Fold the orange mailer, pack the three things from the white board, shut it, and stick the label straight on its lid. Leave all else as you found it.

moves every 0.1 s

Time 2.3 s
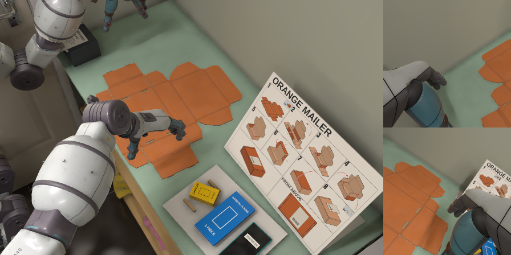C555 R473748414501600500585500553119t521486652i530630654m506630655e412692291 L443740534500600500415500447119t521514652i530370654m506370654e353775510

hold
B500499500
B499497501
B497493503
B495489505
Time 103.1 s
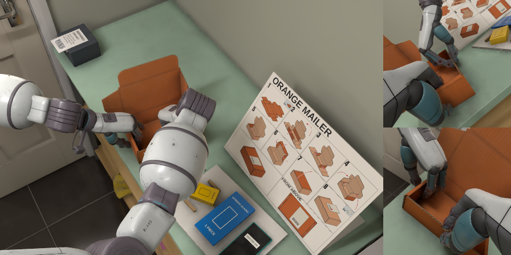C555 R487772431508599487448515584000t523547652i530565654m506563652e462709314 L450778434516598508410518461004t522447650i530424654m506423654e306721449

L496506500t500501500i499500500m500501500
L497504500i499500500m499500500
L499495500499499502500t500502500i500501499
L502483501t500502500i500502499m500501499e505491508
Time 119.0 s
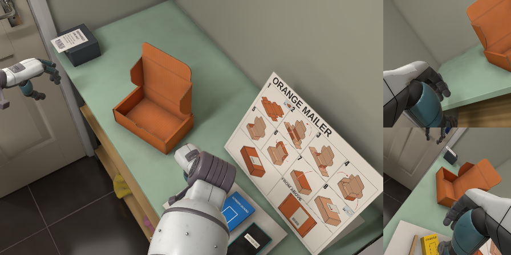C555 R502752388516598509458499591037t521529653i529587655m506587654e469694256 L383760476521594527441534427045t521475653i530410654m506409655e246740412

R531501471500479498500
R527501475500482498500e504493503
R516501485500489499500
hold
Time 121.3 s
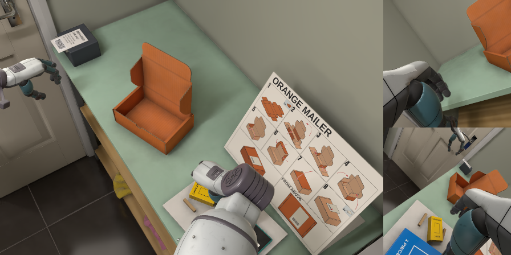C555 R514752377516598514435500576085t521487652i521629653m509554594e471691257 L384759476521594527441534427045t521475653i530410654m506409655e247740412

R501505496503500496500t500510502i500495502m500500499
R501509492505500494500t500512501i500492502
R501511490507500492500t500511500i500490501
R502512489508500492500t500509499i500490500
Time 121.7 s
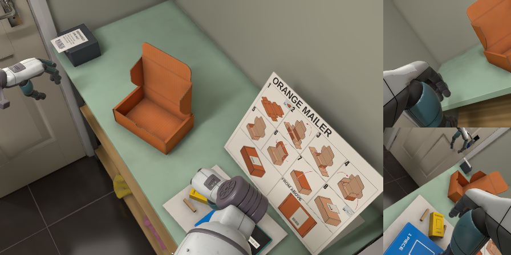C555 R515756374524595521435500576065t521501654i521618656m509554593e469691251 L384759476521594527441534427045t521475653i530410654m506409655e247740412

R502512490507500492500t500503500i500493499
R501512490507500492500t500504500i500493499
R501511491507500492500t500503500i500497500
R501511490507501492500t500501500i500499500
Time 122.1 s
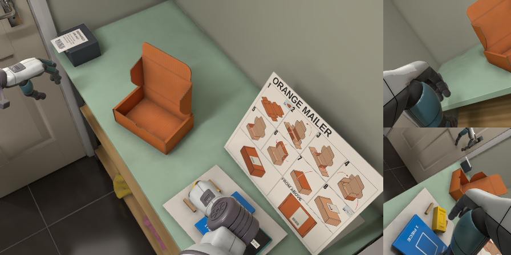C555 R516760371534589530435500576056t521506653i521610655m509554593e465692242 L384759476521594527441534427045t521475653i530410654m506409655e247740412

R501511491507501492500t500507500i500494500m500500498
R501513491508500492500t500501500i500499500m499500500
R501517492509500491500t500505500i500496500m500500499
R501522492508500491500t500498500i500502500m500500501
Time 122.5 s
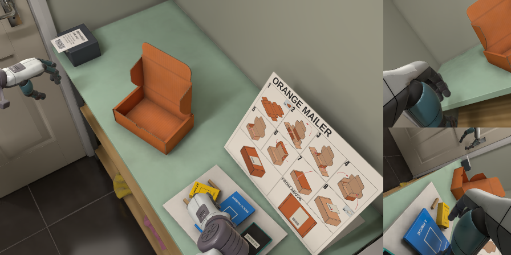C555 R517766368544581539435499576051t521509653i521607655m508554592e460693235 L384759476521594527441534427045t521475653i530410654m506409655e247740412

R502525495507500491500e488511491
R502524499506500493500 L500500500
R503520502503500496500i500501500
R504513504
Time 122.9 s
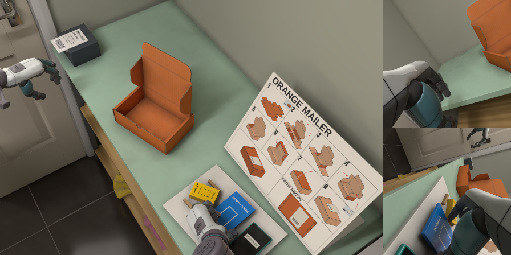C555 R519774368550574544435499576054t521507653i521608655m508554593e456698234 L384759476521594527441534427045t521475653i530410654m506409655e247740412

R504509504
R503507504
Ri499502500
R502502502i499503500
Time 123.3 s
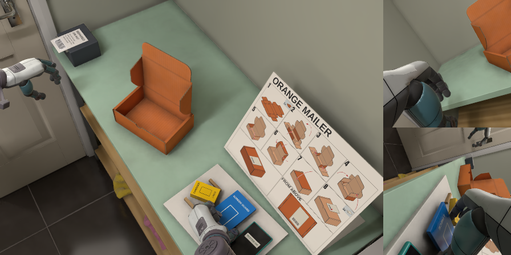C555 R520776369550574544435499576053t521508653i522607655m508554593e456701236 L384759476521594527441534427045t521475653i530410654m506409655e247740412

hold
hold
Ri500503499
Ri500503499
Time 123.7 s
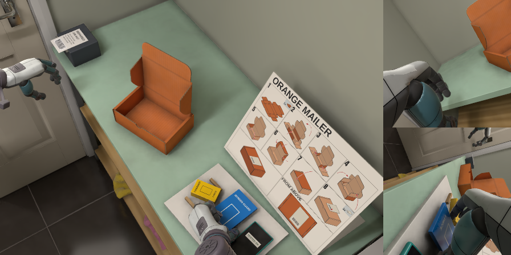C555 R520777369550574544435499576054t521507653i521609655m508554593e456701236 L384759476521594527441534427045t521475653i530410654m506409655e247740412

R500500500
hold
hold
R500499500i500498501
Rt500503500i500494501
